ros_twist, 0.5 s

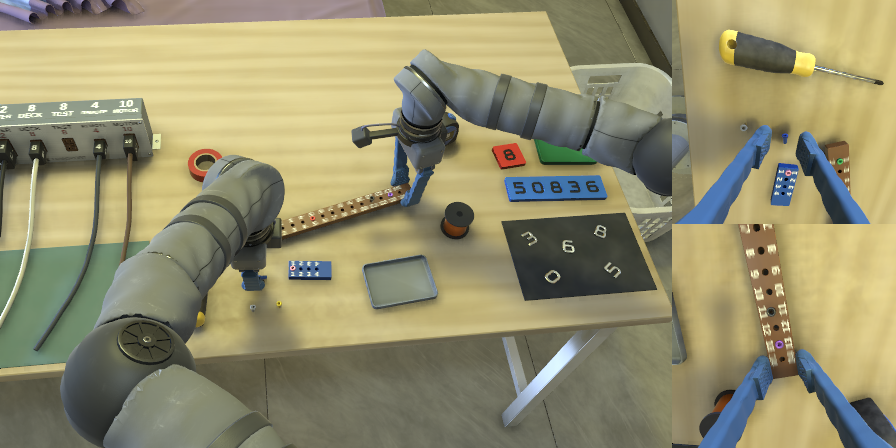R 654 -145 32, -1 -1 -100, 98 -17 -1, 29. L 634 161 48, 11 -4 -99, 87 -48 12, 30. Camera 175 340 942, 44 -31 -84, -52 -86 5

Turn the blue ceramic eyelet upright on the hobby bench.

right_twist: {linear: {x: 0.001, y: -0.002, z: -0.013}, angular: {x: -0.01, y: -0.01, z: 0.00}}
right_gripper: {position: 0.045}
left_twist: {linear: {x: 0.005, y: -0.003, z: -0.029}, angular: {x: 0.07, y: 0.11, z: 0.23}}
left_gripper: {position: 0.030}
